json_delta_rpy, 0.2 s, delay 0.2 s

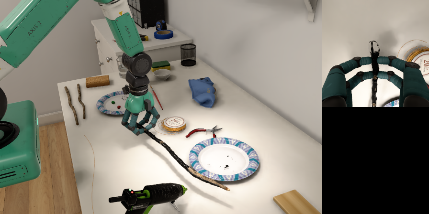R 467 153 41, -2 5 -100, 94 34 0, 8, tips 18 -13 129, 18 11 129, -18 11 129, -18 -11 129. Camera 252 -723 627, 27 83 -49, 94 -34 -6

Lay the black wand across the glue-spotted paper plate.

{"arm": {"position": {"x": 18.5, "y": -21.8, "z": 0.7}, "rotation": {"roll": -0.2, "pitch": -0.1, "yaw": 7.5}, "grip": 0.00}}
